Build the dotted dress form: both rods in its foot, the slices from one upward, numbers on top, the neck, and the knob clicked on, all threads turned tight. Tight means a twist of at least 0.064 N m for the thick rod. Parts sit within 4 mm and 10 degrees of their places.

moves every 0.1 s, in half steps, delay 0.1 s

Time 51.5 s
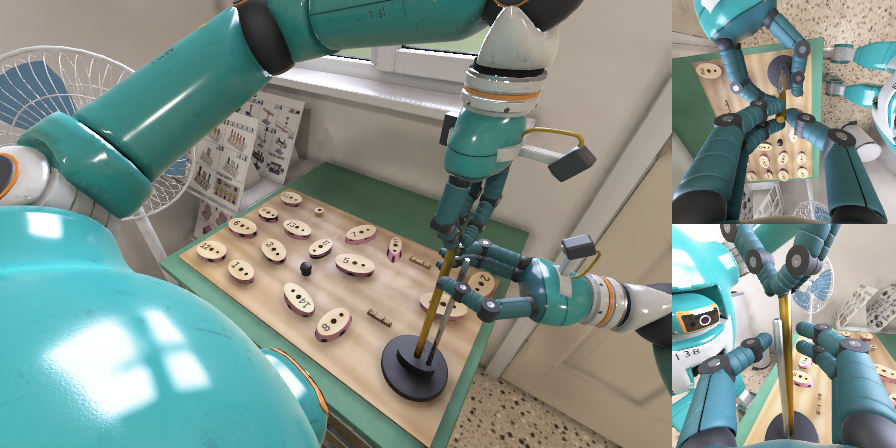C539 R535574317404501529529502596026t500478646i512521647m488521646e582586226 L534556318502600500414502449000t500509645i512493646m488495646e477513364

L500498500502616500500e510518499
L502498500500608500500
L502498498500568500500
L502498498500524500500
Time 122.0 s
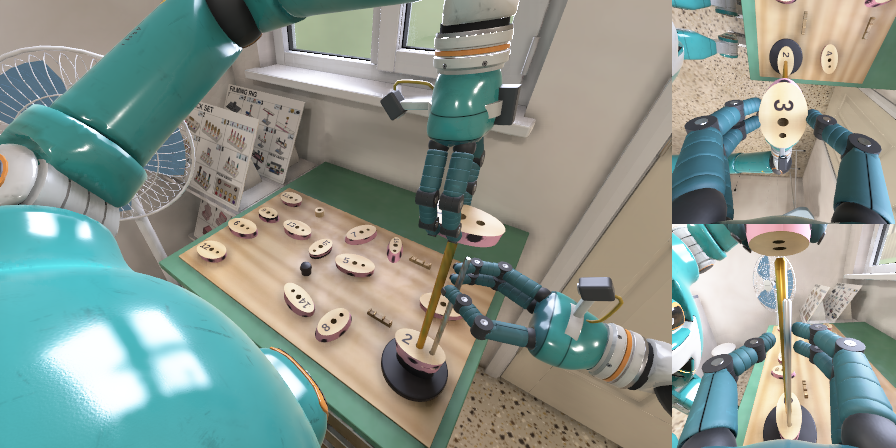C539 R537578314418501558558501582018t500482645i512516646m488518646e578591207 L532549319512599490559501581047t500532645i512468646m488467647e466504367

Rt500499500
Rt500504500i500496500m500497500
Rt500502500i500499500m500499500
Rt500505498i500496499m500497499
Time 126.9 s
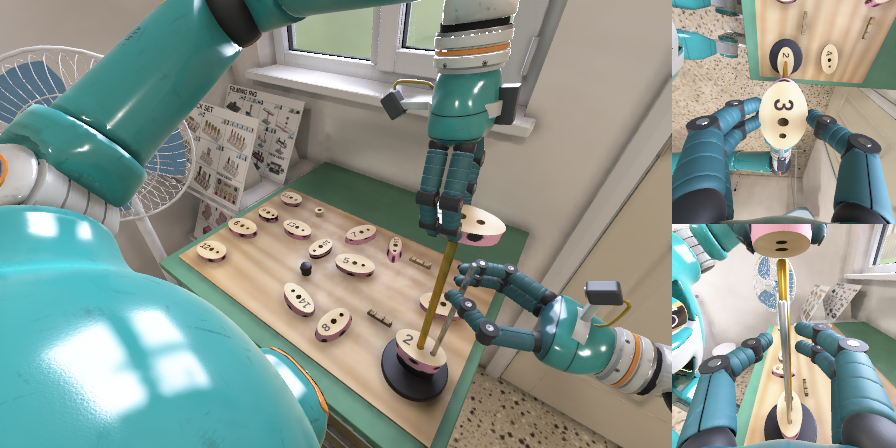C539 R539577312418501558558501582019t500481645i512517646m488518646e576594206 L532549319512599490559501581047t500532645i512468647m488467646e465504367

R504500496t500504500m500496500
R504500496t500503499i500498499m500498499
R504500498t500502500i500499500m500498500
R504500498t500502500i500498500
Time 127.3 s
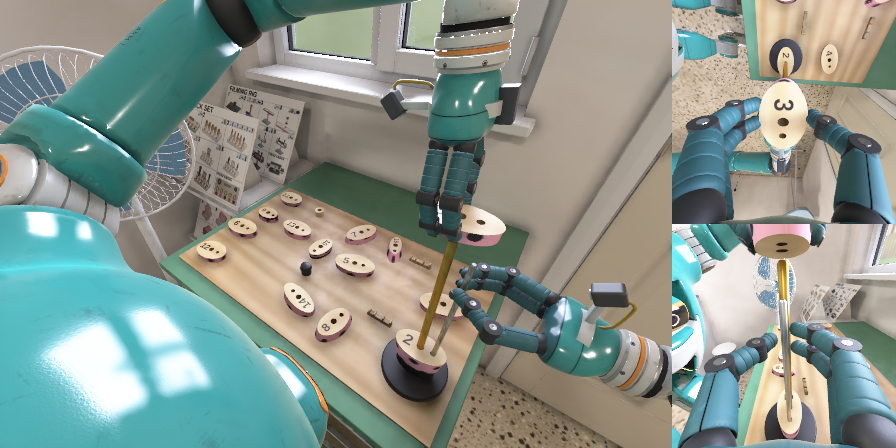C539 R540577312418501558558501582013t500485645i512514646m488514646e576594206 L532549319512599490559501581047t500532645i512468647m488467646e465504367

R504500498t500501501i500500501
Rt500502499i500498499m500498499
Rt500500501i500501500m500499500
Rt500499500
Ri500501501
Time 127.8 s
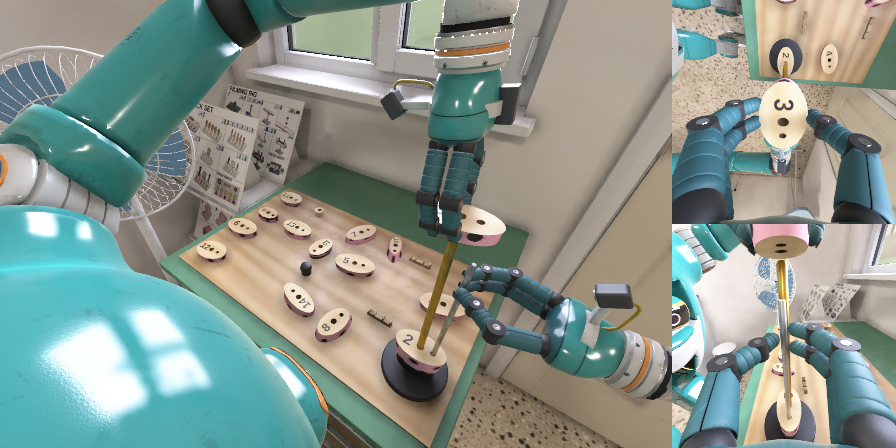C539 R540577311418501558558501582011t500486645i512513646m488513646e576593205 L532549319512599490559501581047t500532645i512468647m488467646e465504367

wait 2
Rt500504500i500494499m500496500
hold
Rt500504500i500494500m500495500
Rt500499500i500500501m500495500
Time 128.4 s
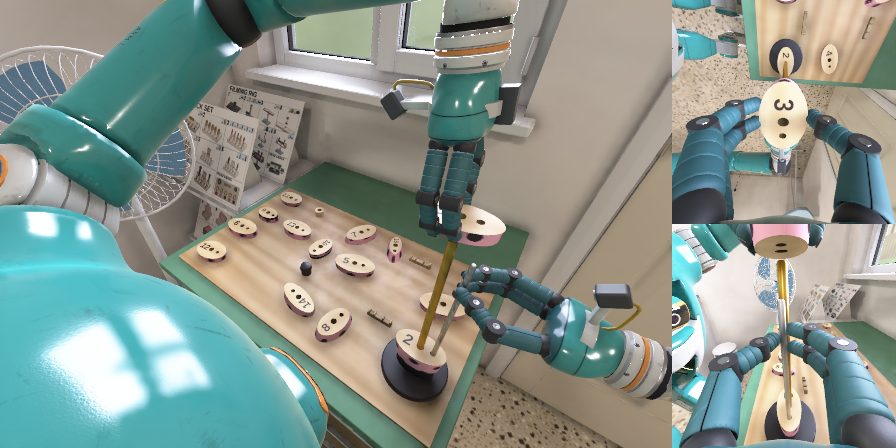C539 R540577311418501558558501582006t500488646i512510647m488511647e576594205 L532549319512599490559501581047t500532645i512468647m488467646e465504367

Rt500502499i500499499m500499499
Rm500500499
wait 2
R498500502
R496500504
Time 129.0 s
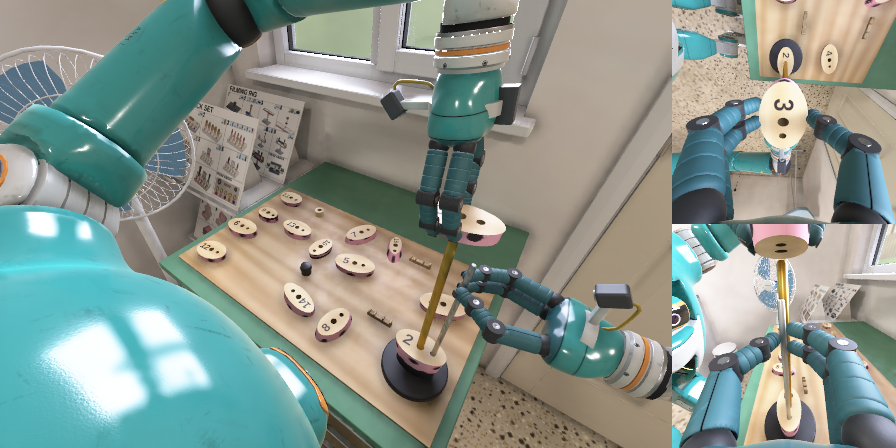C539 R540577311418501558558501582006t500488645i512510646m488510646e576594206 L532549319512599490559501581047t500532645i512468647m488467646e465504367

R494500504
R494500506
R496500506
R498500504
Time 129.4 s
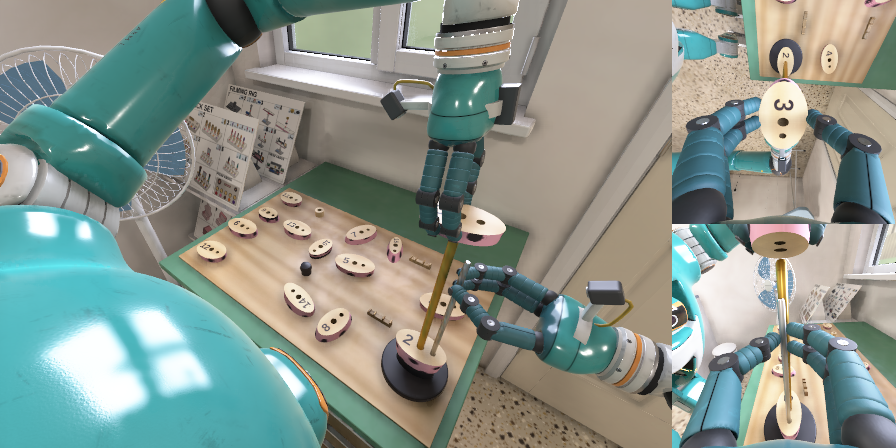C539 R539577313418501558558501582006t500488645i512510646m488510646e576594207 L532549319512599490559501581047t500532645i512468647m488467646e465504367

hold
hold
L502502500500500504500
L502506500500500506500
L502512498
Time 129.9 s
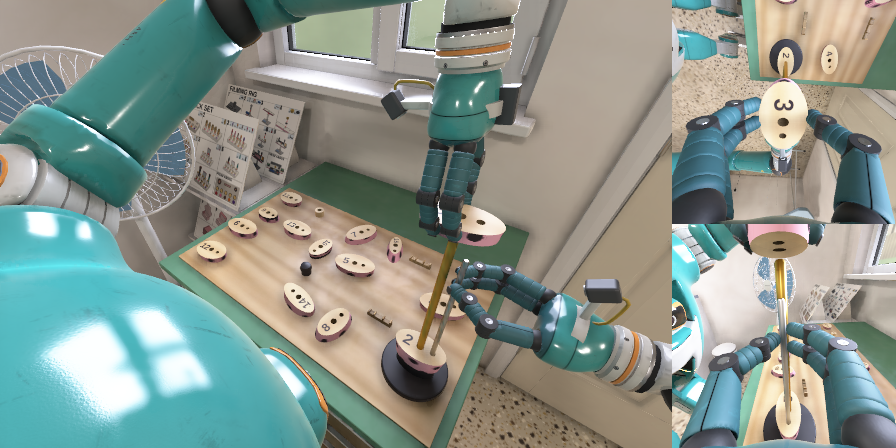C539 R539577313418501558558501582006t500488645i512510646m488510646e576594207 L532549319511599490559502581047t500532645i512468647m488467646e466504367

L500518498502500502500
L500528500
L500536500
L500538500
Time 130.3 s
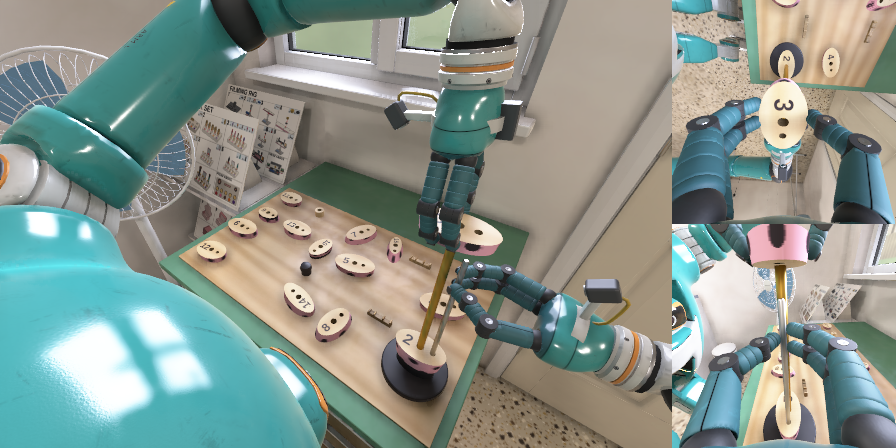C539 R539577313418501558558501582006t500488645i512510646m488510646e576594207 L533553319509599491559502581047t500532645i512469647m488467646e468506367

L500534500
L498524500
L500514500
hold
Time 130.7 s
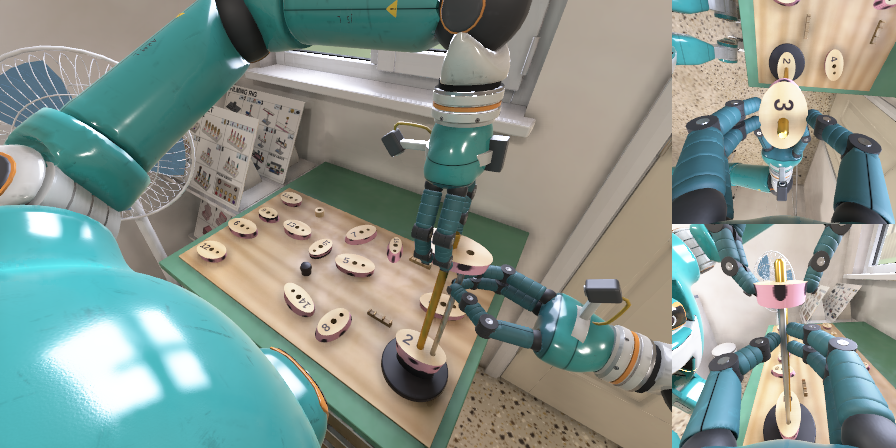C539 R539577313418501558558501582006t500488645i512510646m488510646e576594207 L533560319509599491559502581047t500532645i512469647m488467646e468509368

L500502500
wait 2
Rt500501500i500499500
Rt500501500i500499500m500499500
Rt500498500i500502500m500502500 L500500500
Rt500497500i500503500m500503500
Rt500496500i500505500m500505500
Rt500492500i500509500m500509500
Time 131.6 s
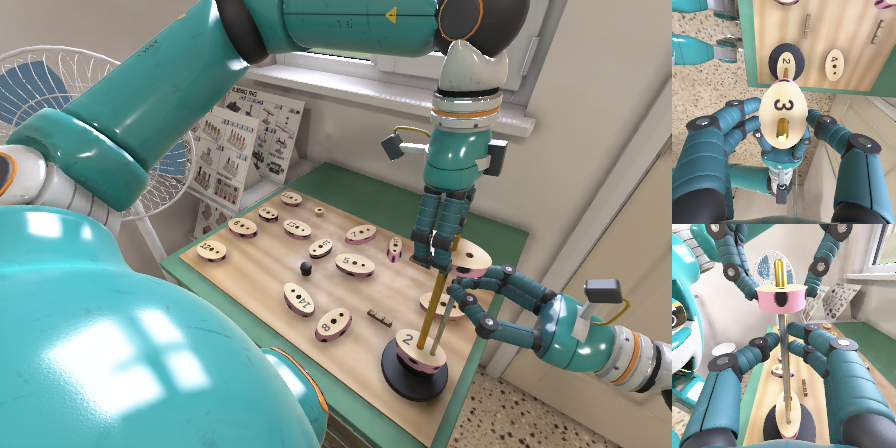C539 R539578313418501558558501582010t500485646i512512647m488512646e576594207 L533561319509599491559502581047t500532645i512469647m488467646e468509369

hold
hold
hold
hold
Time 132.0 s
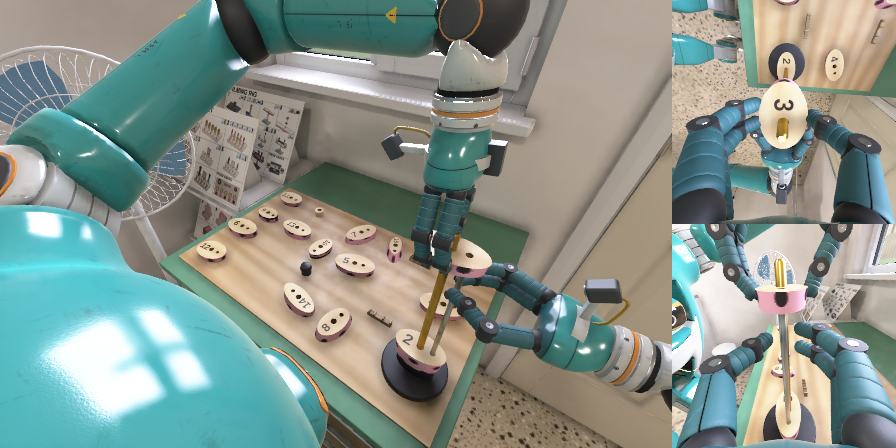C539 R539577313418501558558501582025t500478646i512520647m488520646e576594207 L533561319509599491559502581047t500532645i512469647m488467646e468509369

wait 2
R506500496
R517500487
R537492474e493506486
R556478459e495500480
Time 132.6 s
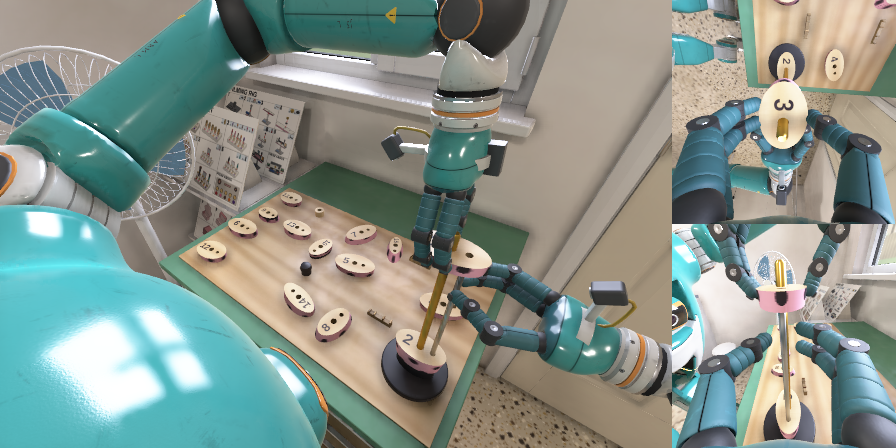C539 R541577312418501558558501582025t500478646i512521647m488521646e576594206 L533561319509599491559502581047t500532645i512469647m488467646e468509369

R564460451e509478474
R563434449e521460473
R558422453e523454479
R554418455e523452483
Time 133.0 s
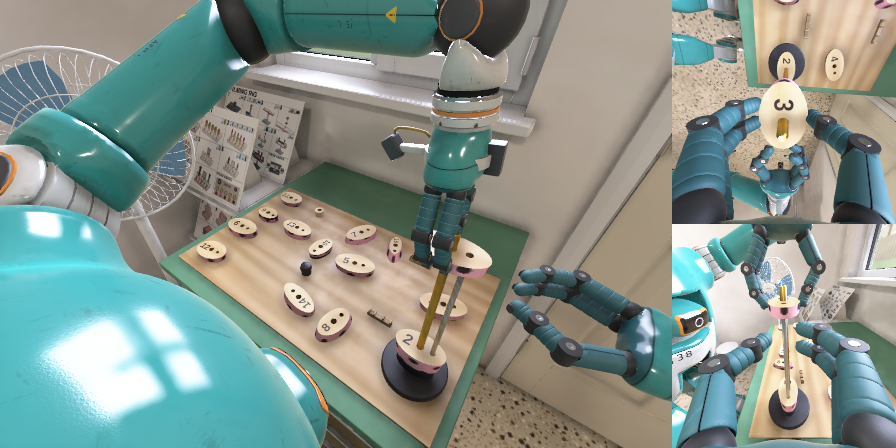C539 R556566300419502558558501581026t500478646i512521647m488521646e578587199 L533561319509599491559502581047t500532645i512469647m488467646e468509369

R544430464e519460487
R529452477e514474493 Le500496498
R515474487e506486498
R506490496e502496500
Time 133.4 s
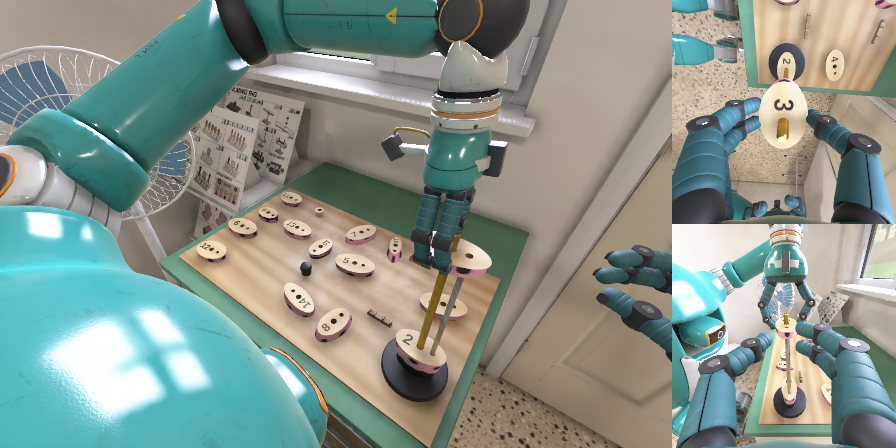C539 R564553294419502558558501581026t500478646i512521647m488521646e581580197 L533561319509599491559502581047t500532645i512469647m488467646e468509368

R502498500
hold
hold
L500514500498500500500
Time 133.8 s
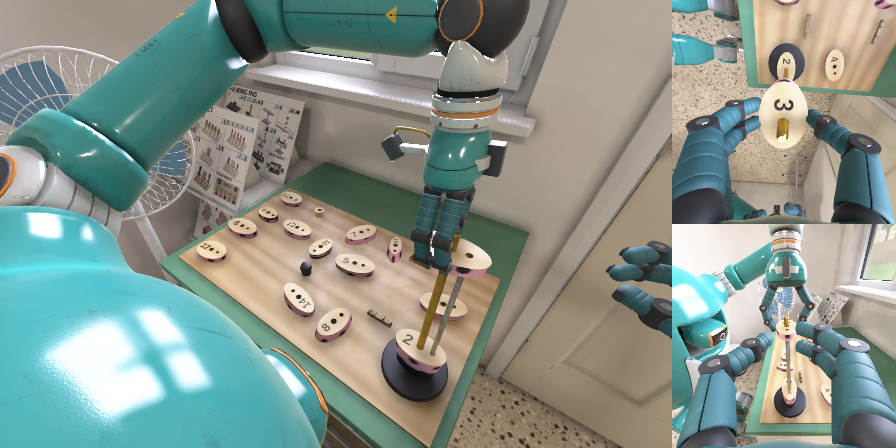C539 R565553293419501558558501581026t500478646i512521647m488521646e582580197 L533561319509599491559502581047t500532645i512469647m488467646e468509368

L500530500496498496500
L498540502491496486500
L496542504485498479500
L496542502481500473500
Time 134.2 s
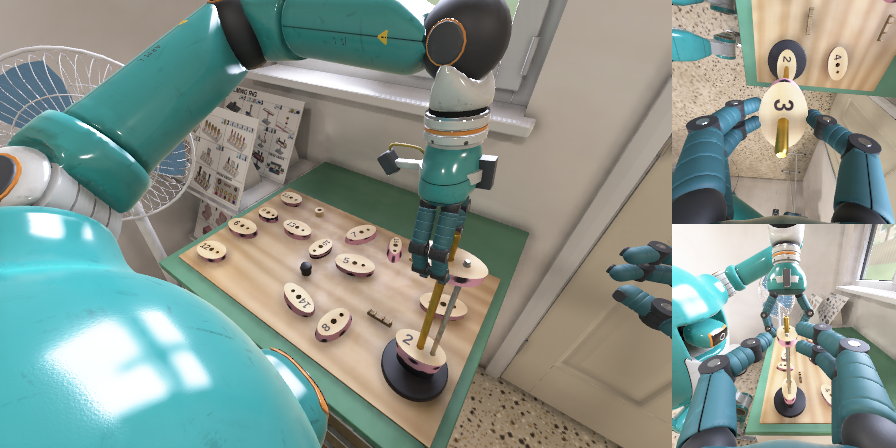C539 R565553293419501558558501581026t500478646i512521647m488521646e582580197 L533567319514598488558502582047t500532645i512469647m488467646e466512371

L496542502481500473500
L496556502485500479500
L498576500489500489500
L500592500496500494500e499548510
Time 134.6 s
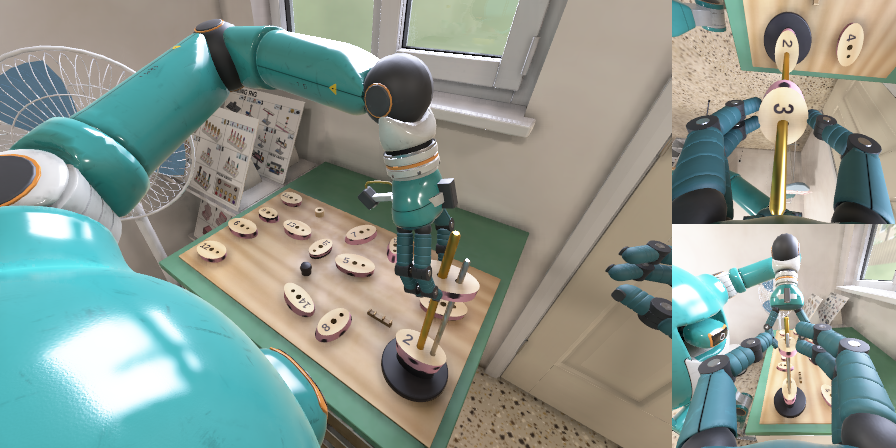C539 R564553293419501558558501581026t500478646i512521647m488521646e582580197 L532577320531592476558501581047t500532645i512469647m488467646e455522379

L500598500e506546506
L500602500e510552503
L500602500e512556501
L500592500e510552501
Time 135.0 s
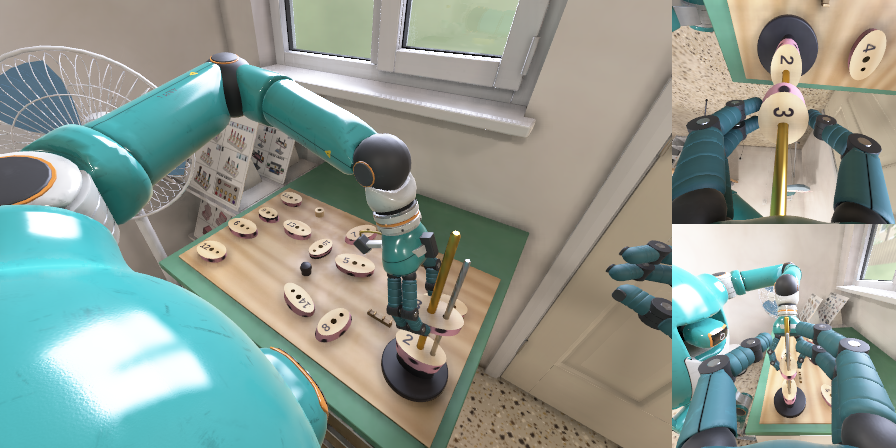C539 R565553293419501558558501581026t500478646i512521647m488521646e581580197 L533598320534591474558501581047t500532645i512469647m488467646e456533381

L500572500500500500500t500494499i500504499m500506499
L500546500t500498500i500501500m500502500
L500522500t500501500i500499500m500499500
L500508500t500502500i500498500m500498500
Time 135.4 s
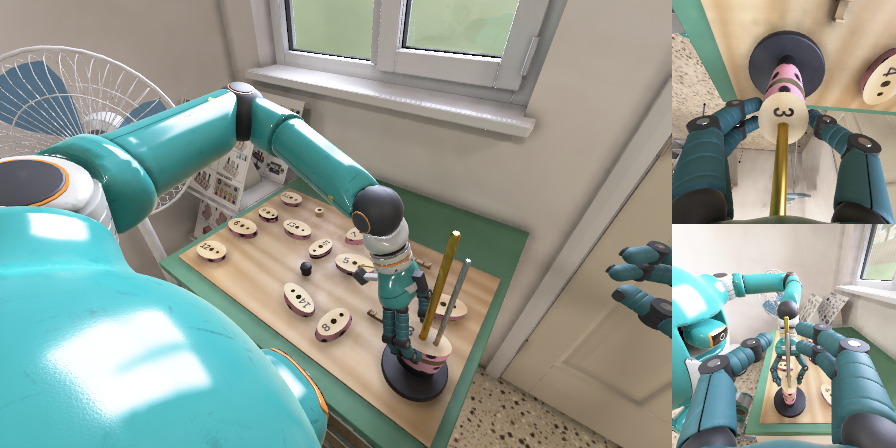C539 R565553293419501558558501581026t500478646i512521647m488521646e582580198 L533614320533591474558502581047t500532645i512469647m488467646e458543381

Lt500503500i500496500m500497500
Lt500504500i500495500m500496500
Lt500505500i500494500m500495500
L500500500t500504500m500497500
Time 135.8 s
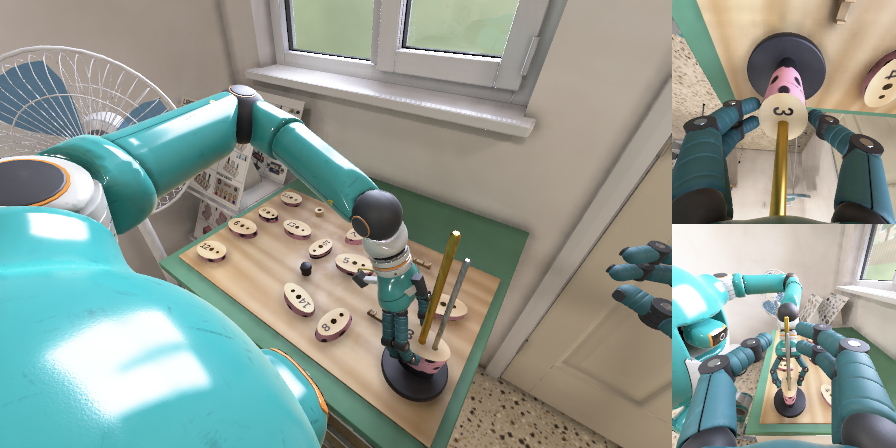C539 R565553293419501558558501581026t500478646i512521647m488521646e582580198 L533615320533591475558501581054t500536645i512465647m488464646e458544381

hold
R502502500t500496500i500504500m500504500 L498500502
R508510506492508504500t500488500i500513500m500513500 L487498511
R517520515482516509500t500480500i500520500m500520500 L471498521t500504500i500496500m500496500
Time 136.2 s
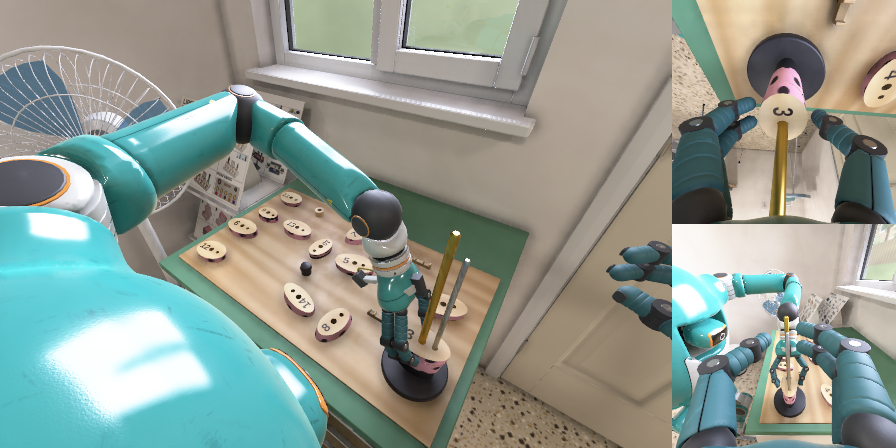C539 R565553294419501559559502581030t500476646i512523647m488523646e582581198 L532615320533591475558501581061t500539645i512461647m488461646e458544381

R529534527469530516500 L452498542500498502500
R542548538457542522500 L439502563502496506500e427480518
R548556544449550527500 L442510585507492510500e429474514
R550560545445552527500 L457516600509488512500
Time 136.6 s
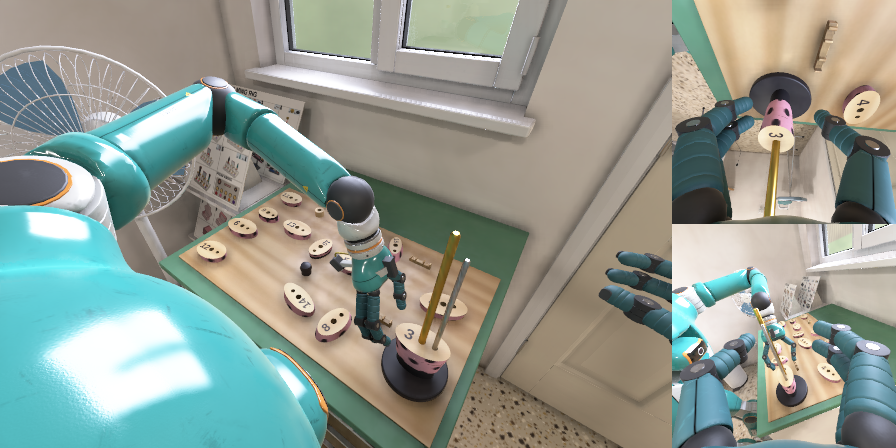C539 R573562301435510576575530560065t500458646i512540647m488540647e581577191 L521615331532592477556502583068t500543645i512458647m488458646e446541385

R536566548443554527500 L468522610509486514500
R519564549445552525500 L474524609509486516500
R500554540457544520500 L481522591509490514500
R488544531465536518500 L486518571508492510500
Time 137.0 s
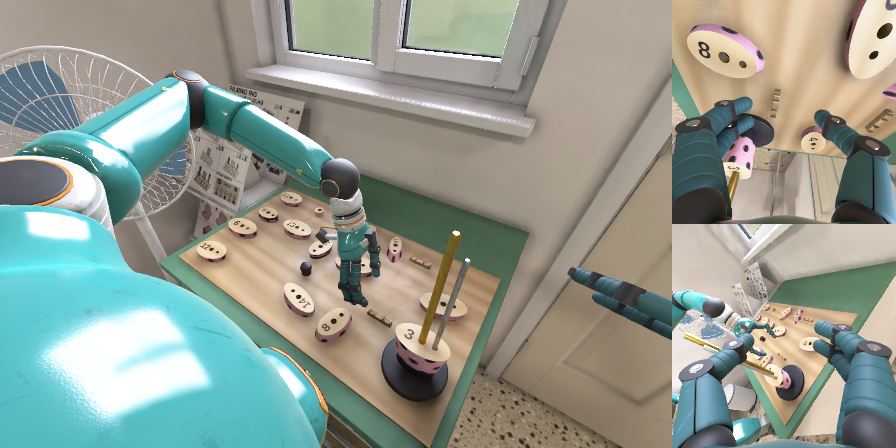C539 R580576311463534587580560510067t500458646i512541647m488541646e584561187 L514620355524596485547502588068t500543645i512458647m488458646e434539386

R481540527469532516500 L487514563506492508500
R481536527471530514500 L487512559506492508500
R481536527473528515500e516458543 L489514555506492508500
R481536525473526515500 L491516551504494506500
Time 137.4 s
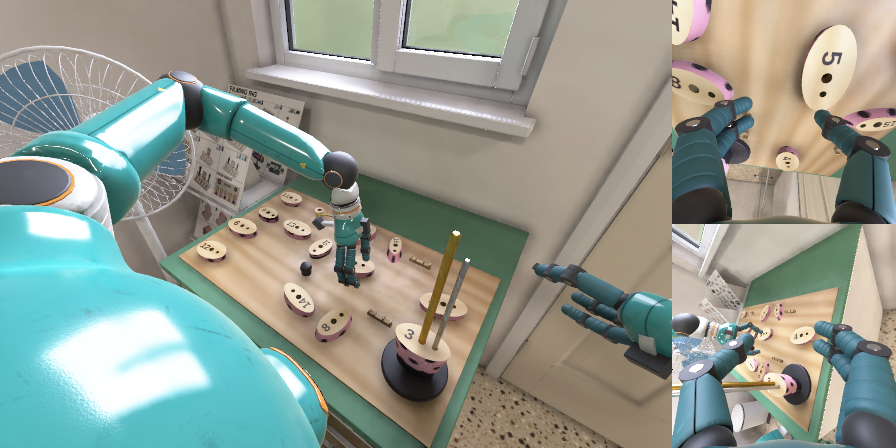C539 R576585317479551584571566477067t500458646i512541647m488541646e588547193 L510623368518598491542501591068t500543645i512458647m488458646e432539386

R483538525471526514500e515514553 L490516549504494506500
R480548533465532516500e517540567 L490516545504494506500
R474560545455544522500 L492512542504494506500e504498500
R471568556447552527500 L494510532504496504500
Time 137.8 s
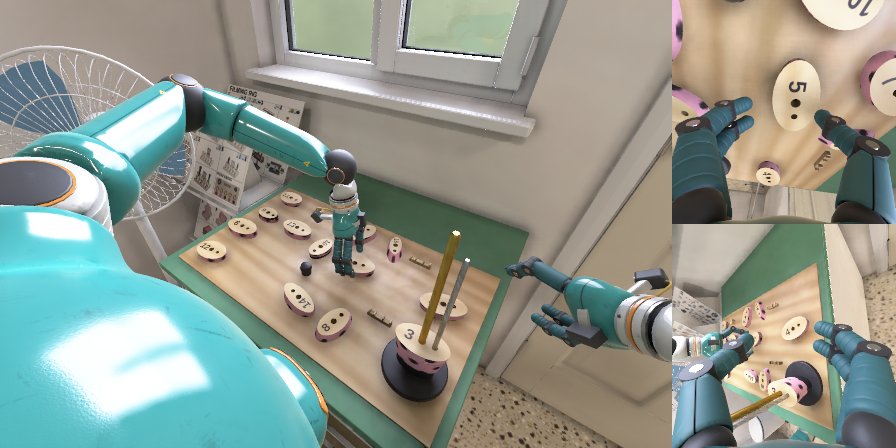C539 R572598325492571569550563441067t500457646i512541647m488541646e592551211 L508627380514599495537500593068t500543645i512458647m488458646e432540386

R467572560445556527500
R465578560443556527500 L498504502
R469576560443554527500
R469576556445552527500
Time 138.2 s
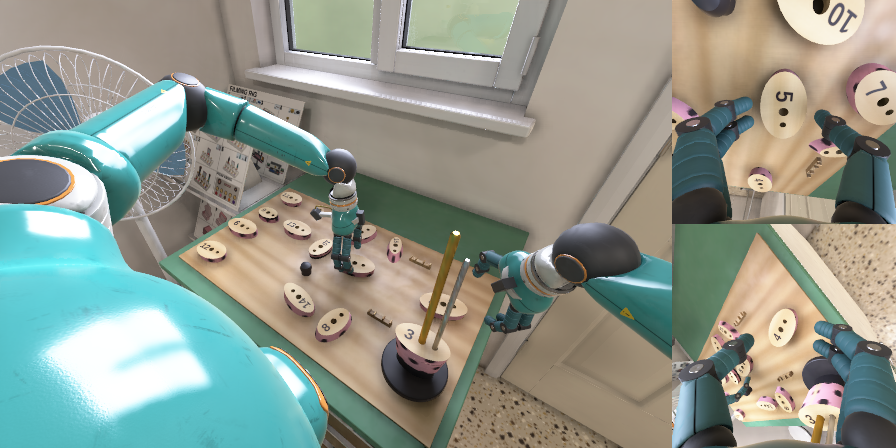C539 R566612336498591541513541410067t500457646i512541647m488541646e591558236 L507628382513599496537499593068t500543645i512458647m488458646e432540386

R471570552451548525500
R474562545457542522500
R482546533469530516500
R491528522480520509500
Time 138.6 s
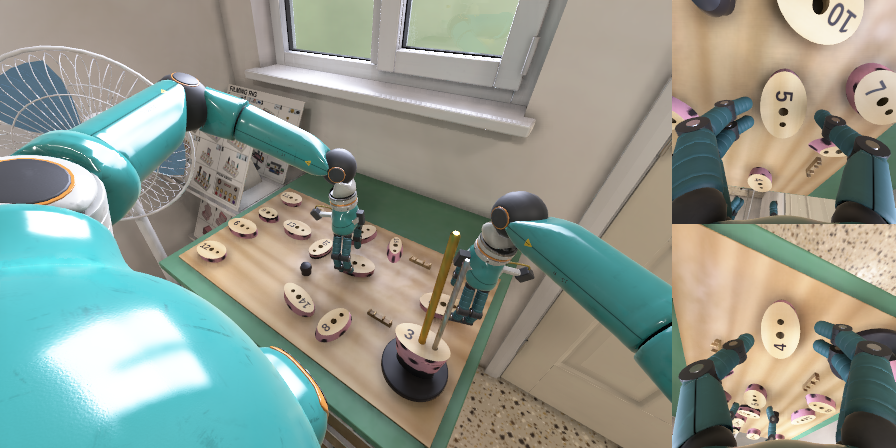C539 R559627345490599508476505403067t500457646i512541647m488541646e578563264 L507628382513599496537499593068t500543645i512458647m488458646e432540386

R499512510
R500504502
hold
R502500500500500500500
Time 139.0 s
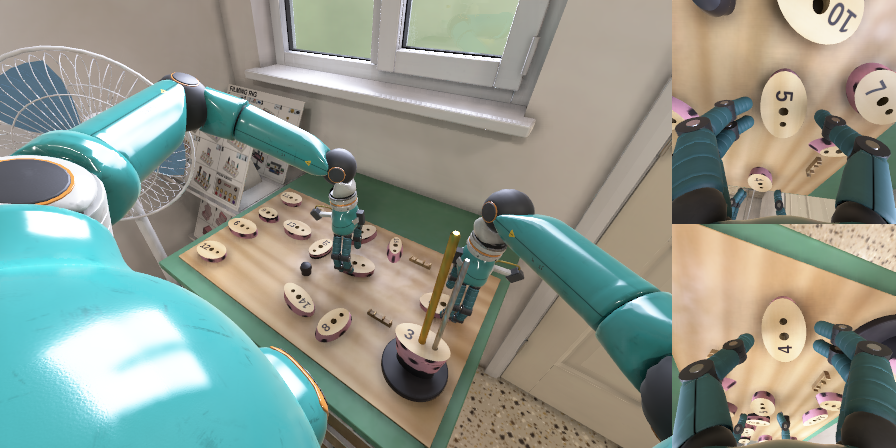C539 R558629347488599503470499405067t500457646i512541647m488541646e573564271 L508628382513599496537499593068t500543645i512458647m488458646e432540386

hold
hold
R500504500
R500510500
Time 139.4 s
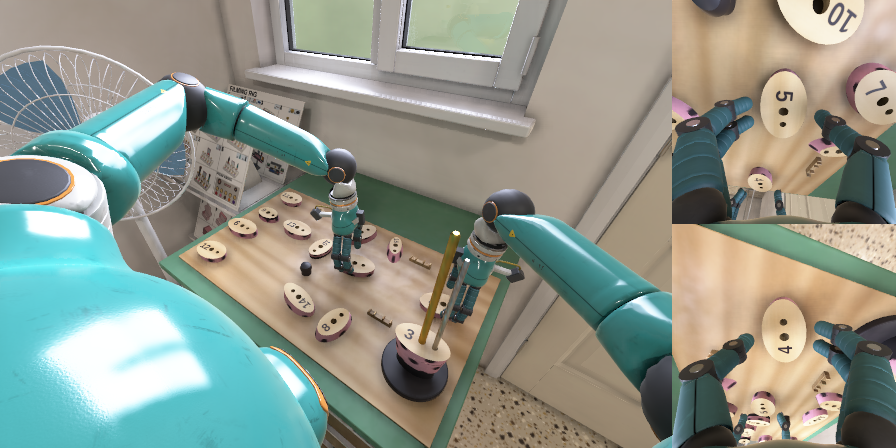C539 R559629347488599503470499405067t500457646i512541647m488541646e573564271 L508628382513599496537499593068t500543645i512458647m488458646e432540386

R500520500
R500524500t500504500i500496500m500496500
R500520500t500503500i500498500m500498500
R498512502t500503500i500497500m500497500
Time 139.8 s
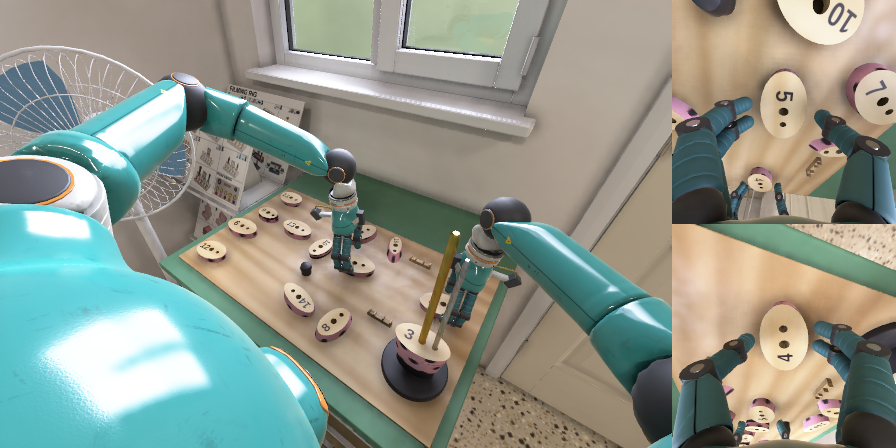C539 R559634347488599503470499405063t500459646i512540647m488540646e572566271 L507628382513599496537499593068t500543645i512458647m488458646e432540386

R498506500t500503500i500498500m500498500
Rt500506499i500495499m500495499
Rt500501500i500499500m500499500
Rt500503500i500496500m500497500
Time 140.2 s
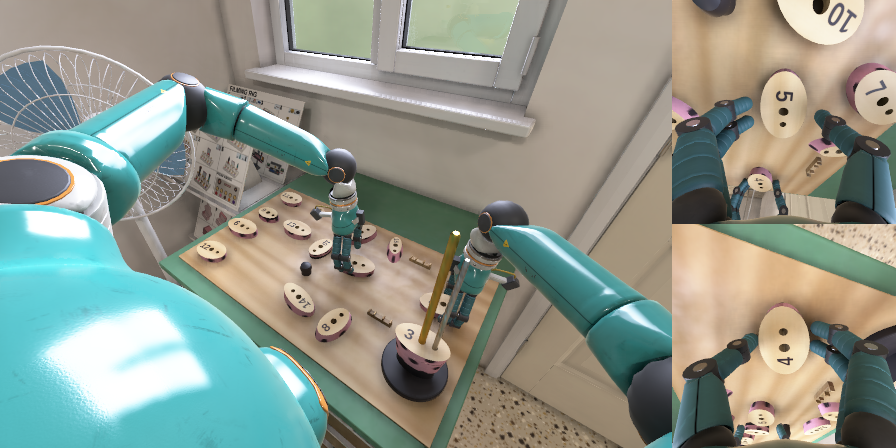C539 R558635347488599503470499405055t500464645i512536646m488536646e572567271 L507628382513599496537499593068t500543645i512458647m488458646e432540386

Rt500505500i500495500m500495500
Rt500505500i500495500m500495500
Rt500499500i500495500m500501500
Rt500502500i500499500m500499500
Rt500506499i500497500m500496500
Rt500510498i500495499m500493499
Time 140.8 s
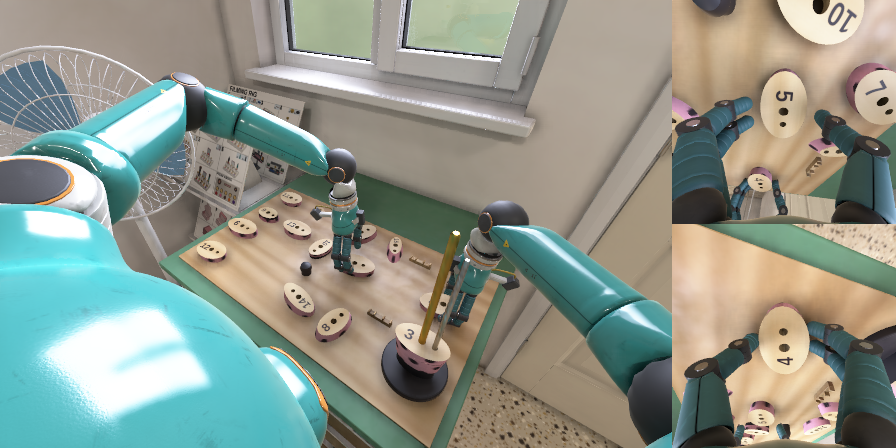C539 R558635347488599503470499405053t500464646i512532647m488536646e572567271 L507628382513599496537499593068t500543645i512458647m488458646e432540386

R500498500t500510498i500494499m500493499
R500486500t500510498i500493499m500492499
R498466498500502500500
R494436492500504500500
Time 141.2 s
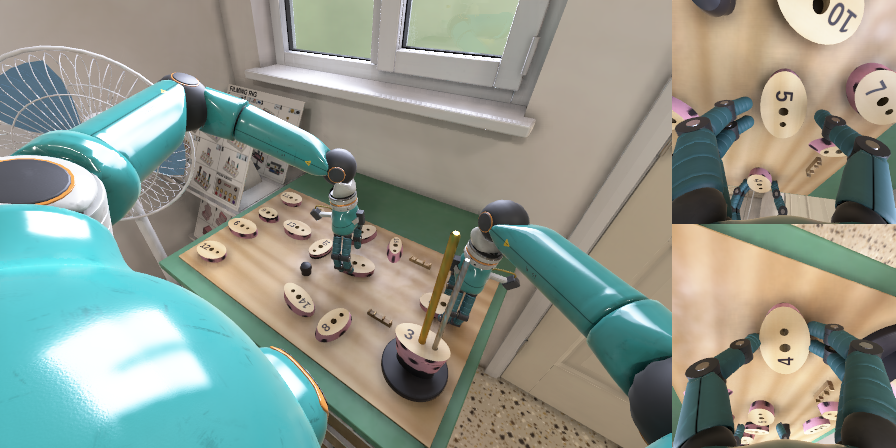C539 R558634347488599503470499405050t500466645i512532647m488535646e572566271 L507628382513599496537499593068t500543645i512458647m488458646e432540386

R491412486500506500500
R487398481500508500500
R485390477500510500500
R485388475500510500500
